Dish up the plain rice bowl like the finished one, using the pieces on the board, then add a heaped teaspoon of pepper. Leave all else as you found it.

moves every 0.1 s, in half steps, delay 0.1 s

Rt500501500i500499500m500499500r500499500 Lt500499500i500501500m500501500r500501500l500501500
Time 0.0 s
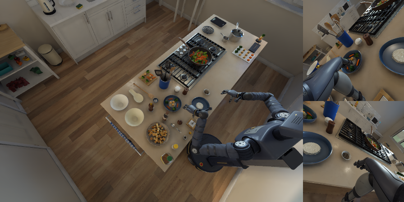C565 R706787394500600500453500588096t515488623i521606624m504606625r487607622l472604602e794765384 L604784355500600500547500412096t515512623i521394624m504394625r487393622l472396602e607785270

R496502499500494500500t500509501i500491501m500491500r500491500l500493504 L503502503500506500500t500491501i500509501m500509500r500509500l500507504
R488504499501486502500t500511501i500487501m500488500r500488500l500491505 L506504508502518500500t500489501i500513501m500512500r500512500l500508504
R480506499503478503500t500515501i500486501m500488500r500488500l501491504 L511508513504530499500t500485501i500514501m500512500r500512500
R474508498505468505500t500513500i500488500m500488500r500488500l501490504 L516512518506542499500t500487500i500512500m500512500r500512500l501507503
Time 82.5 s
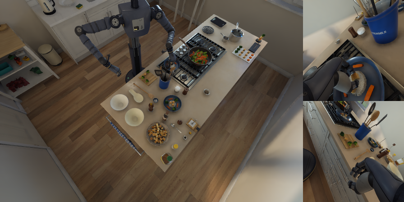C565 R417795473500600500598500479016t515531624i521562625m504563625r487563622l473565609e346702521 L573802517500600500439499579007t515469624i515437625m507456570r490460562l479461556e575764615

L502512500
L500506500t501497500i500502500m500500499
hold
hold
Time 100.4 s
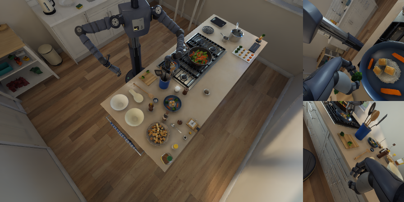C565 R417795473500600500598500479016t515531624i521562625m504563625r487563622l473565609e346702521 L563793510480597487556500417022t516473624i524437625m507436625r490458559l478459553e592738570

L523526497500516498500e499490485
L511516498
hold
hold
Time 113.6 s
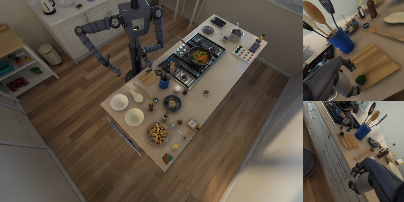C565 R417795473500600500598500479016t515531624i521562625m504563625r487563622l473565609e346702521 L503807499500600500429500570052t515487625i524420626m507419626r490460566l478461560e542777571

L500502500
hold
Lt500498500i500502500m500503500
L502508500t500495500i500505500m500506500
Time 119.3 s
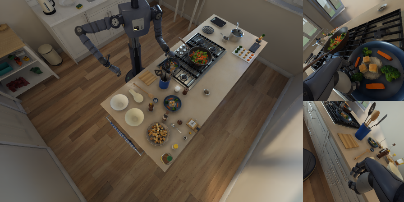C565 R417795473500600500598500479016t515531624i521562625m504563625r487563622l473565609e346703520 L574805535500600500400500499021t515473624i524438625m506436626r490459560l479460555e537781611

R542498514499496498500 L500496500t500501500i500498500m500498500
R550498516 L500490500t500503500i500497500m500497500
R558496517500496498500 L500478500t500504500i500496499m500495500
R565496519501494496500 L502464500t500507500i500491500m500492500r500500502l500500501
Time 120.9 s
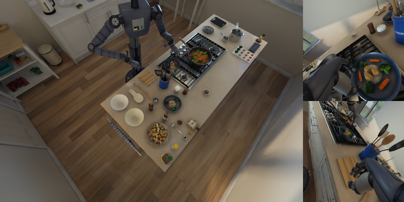C565 R475792491510599499599490494016t515531624i521562625m504563625r487563622l473565609e369737501 L581787532503600495428506569038t515480625i524427626m506427626r490460566l479461560e556772627

R572498525499496496500 L518504494497556497500
R573498523501496496500 L518504492495556497500
R573498523501494496500 L518506492495556497500
R573496523499494496500 L518506492497556497500
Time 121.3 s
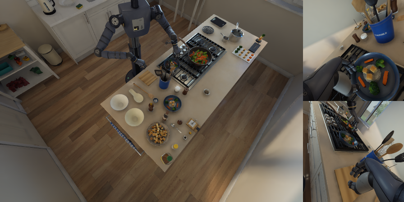C565 R491791497513599500599487498016t515531624i521562625m504563625r487563622l473565609e383746497 L585788530503600491463510593038t515480625i524427626m506427626r490460566l479461560e569760635

R573496523499494496500 L518504492496556499500
R573496523501494496500 L518506492496556501500e559440501
R573498523501494496500 L518506492496556501500e554448488
R573498523499494496500 L518504492497556503500e547462476
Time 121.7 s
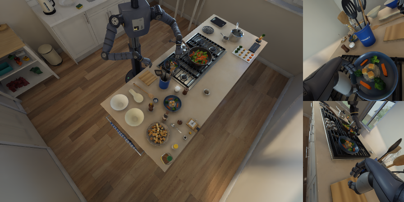C565 R507791502516599501599484502016t515531624i521562625m504563625r487563622l473565609e398753495 L589789528499599488505512599038t515480625i524427626m506427626r490460566l479461560e582747635

R573496523499494496500 L520504492497556505500e535480463
R573496523501494496500 L518504492495556505500e527496455
R573498523501496496500 L516502491495558503500e521508445
R573498523499496496500 L517502490495558503500
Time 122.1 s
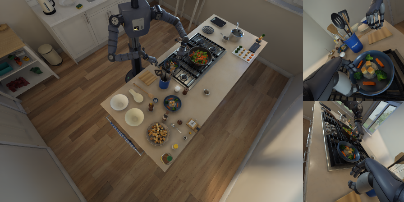C565 R524790507518598502598482507016t515531624i521562625m504563625r487563622l473565609e414757495 L593790526491599487545515588038t515480625i524427626m506427626r490460566l479461560e589745626

R571496523499494496500 L517502490495556505500
R569498522501494496500 L517504490497556503500
R565498521501496496500 L517504490497558503500
R559498518499496496500 L517504490497558503500e515496411
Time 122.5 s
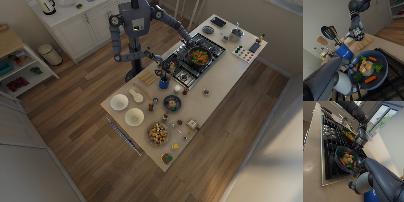C565 R540790512521598503597479511016t515531624i521562625m504563625r487563622l473565609e429758496 L596791524483598490577520560038t515480625i524427626m506427626r490460566l479461560e592747608

R554500517499496496500 L517504490497556503500e510490412
R546502515501496496500 L518502492498552501500
R532508512501496496500 L512502493498546501500
R521514507 L508502494498538501500
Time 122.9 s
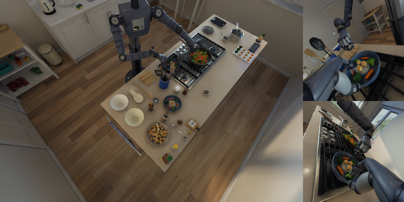C565 R551790516523597503596477514016t515531624i521562625m504563625r487563622l473565609e439758498 L600792522477597496594523524038t515480625i524427626m506427626r490460566l479461560e594745590

R511518505 L505508495498526501500
R503520503 L507514497500514500500
R501512502
hold
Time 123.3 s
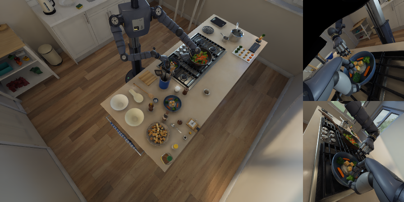C565 R553794516524597504596476514016t515531624i521562625m504563625r487563622l473565609e440759500 L601794521476597499597524507038t515480625i524427626m506427626r490460566l479461560e593744582

L500500500
R498500500
hold
hold
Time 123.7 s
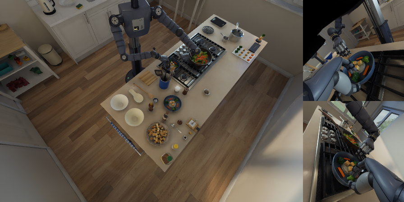C565 R553794516524597504596476514016t515531624i521562625m504563625r487563622l473565609e440759500 L601794521476597499597524508038t515480625i524427626m506427626r490460566l479461560e593744583

Lt500491500i500509500m500506500
Lt500489500i500511500
Lt500495500i500506500m500506500
Lt500496500i500504500m500506500
Lt501497499i500502499m500503499r500500499l500500499
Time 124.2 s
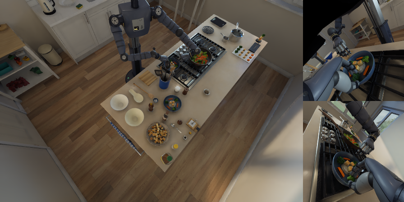C565 R553794516524597504596476514016t515531624i521562625m504563625r487563622l473565609e440759500 L601794521476597499597524508022t515471625i524436626m506433626r490460566l479461560e593744583

Lt501494499i499504499m500503499r500500497l500500498
Lt500499500i500501500r499500500l500501500
Lt500496499i500502500m500503499r500500499l500500499
R500510502500502500500 L498510500498502500500t500502500i500499500m500499500r500500502l500500501
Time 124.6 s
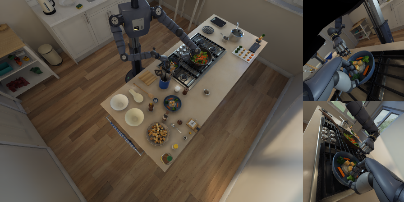C565 R553794516524597504596476514016t515531624i521562625m504563625r487563622l473565609e440759500 L601794521476597499597524508015t515467624i524439625m506437625r490460565l479461559e593744583

R500528502500504500500 L499528498498504500500i500499500m500500501r500500501
R500540502 L499542496500504500500
R500542502500502500500 L499542496500504500500
R500534500 L499534498
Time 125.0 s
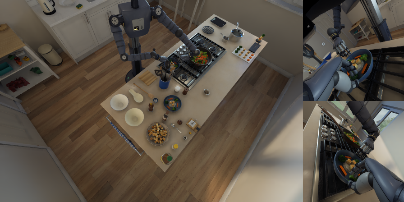C565 R553800517524597503596476512016t515531624i521562625m504563625r487563622l473565609e439762503 L601801521476597499597524505016t515469624i524438625m506437626r490460566l479461559e591745578

R498526500 L500524500
R498514501 L500514500
hold
hold
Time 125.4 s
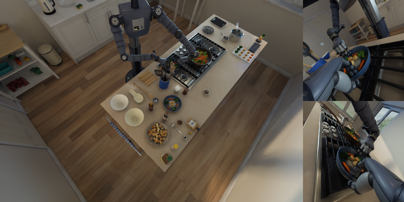C565 R553805517524597503596476512016t515531624i521562625m504563625r487563622l473565609e439763504 L601805521476597499597524504016t515469624i524438625m506437626r490460566l479461559e590746577

R500500498
hold
hold
hold
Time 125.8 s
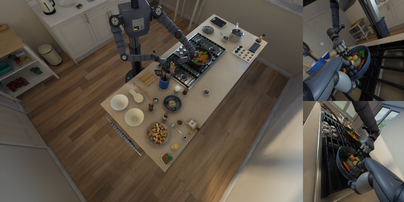C565 R553805517524597503596476512016t515531624i521562625m504563625r487563622l473565609e439763504 L601805521476597499597524504016t515469624i524438625m506437626r490460566l479461559e590746577

Rt500504500i500496500m500495500r500494500l500495500 Lt500496500i500504500m500506499
hold
Ri500495500m500495500r500497500l500495500 Li500505500m500505500
Rt500503500i500495500m500495500r501500499l500495500 Lt500497500i500505500m500504500
Rt500503500i500495500m500495500l500495500 Lt500497500i500505500m500499500
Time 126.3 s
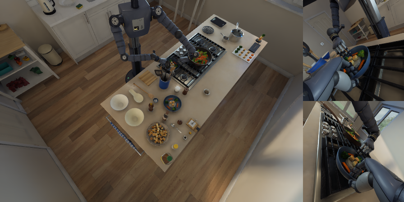C565 R553805517524597503596476512006t515535624i521557625m504557626r487560622l473559609e439763504 L601805521476597499597524504007t515465624i524443626m506443626r490460566l479461559e590746577

Rt500503500i500495500m500495500l500495500 Li500499500m500499500
Rt500504500i500500499m500500499l500496500 Lt500497501
Ri500500499l500497500 Lt499497500
Rt500504499i500495499m500497499l500495500 Lt499496500
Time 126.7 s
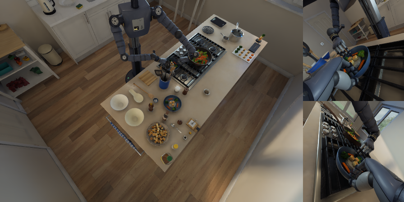C565 R553805517524597503596476512002t515539624i521556625m504556625r488561622l472553609e439763504 L601805521476597499597524504004t515461624i524441626m506442626r490460566l479461559e590746577

Rt501512495i499489497m500493498r500498499 L500500500t500499499i500502499m500501499
Rt502521490i498484494m500490496r500497499 Lt501494497i499505498m500504498r500500499l500500499
Rt503523490 Lt502485494i498509497m499509496r500500497l500500498
Ri499485494l500499500 Lt503477490i497513495m499512494l501500497
Lr500500497
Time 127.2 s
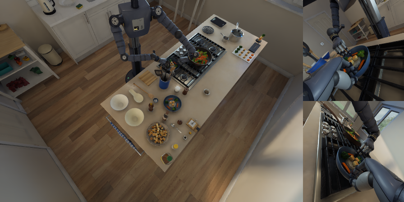C565 R553805517524597503596476512000t514540624i519553626m504554625r488559621l472549609e439763504 L601805521476597499597524504000t515457623i523443625m506443625r490460564l479461557e590746577

Lr500500497l501499497
Lr500500497
Lt502480491r500500497l500500498
Lr500500497l500500498
hold
R498496500 L500492500r500499498l500499498
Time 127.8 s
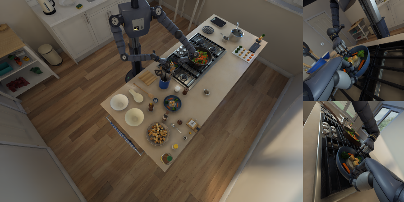C565 R553805517524597503596476512000t515540624i520553626m504554626r488559621l472549609e439763504 L601805521476597499597524504000t515457623i523443625m506443625r490460559l479460553e590746577

R498484500 L500482500
R500464500 L500464500
R498442501e500484482 L500442502r500499499l500499499
R486426499e490478473 L487428501500498500500e524478536
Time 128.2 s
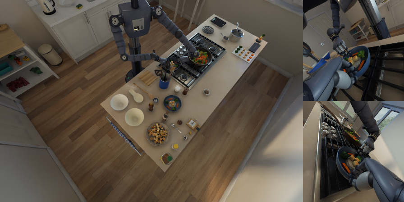C565 R553801516524597503596476512000t515540624i520553626m504554626r488559621l472549609e439761502 L601800520476597499597524504000t515457623i523443625m506443625r490459558l479459552e592745580

R467418490500498500500e475474465 L467420499500496500500e524478547
R446422483500494500500e458470461 L448422496500494500500r499499499e516488547
R431430478500492500500e444468458 L432428494500492500500
R424436474500492500500 L424434493500490502500
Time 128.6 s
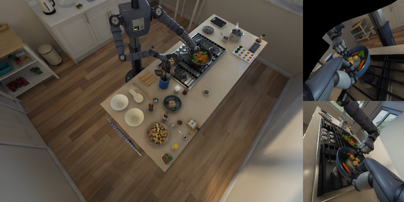C565 R543783513524597504596476516000t515540624i520553626m504554626r488559621l472549609e431755494 L591783519477597498597523508000t515457623i523443625m506443625r490458556l478458551e595742589

R423438476500490500500 L422436492500490502500
R425438476500490500500 L422438492500490500500
R425440476502492500500 L424438493500490500500
R425440476502492500500 L424436493500490502500
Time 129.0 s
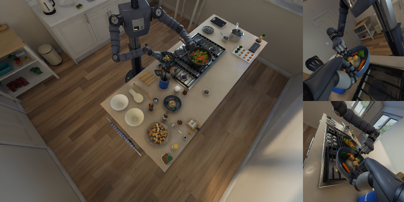C565 R529771509524597505594475522000t515540624i520553626m504554626r488559621l472549609e416747487 L576772517477597496596523514000t515457623i523443625m506443625r490458556l478458551e596742594

R425440476500490502500 L422438492500490502500
R426440475500490502500 L422438492500490502500
R426440475500492500500 L422436492500490502500
R425440476500492500500 L422436492500490500500
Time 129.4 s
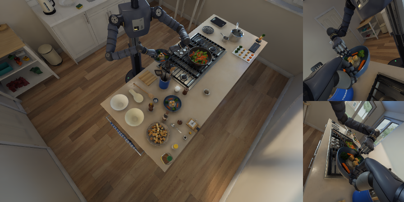C565 R513758503524597507593475528000t515540624i520553626m504554626r488559621l472549609e402738484 L559759516477597495595524521000t515457623i523443625m506443625r490458556l478458551e596742593

R425438476500490500500 L422438492500490500500
R428440475501490502500 L422438492500492502500
R430442475501492502500 L424440493500492502500
R435446479500494500500 L432446494500492500500
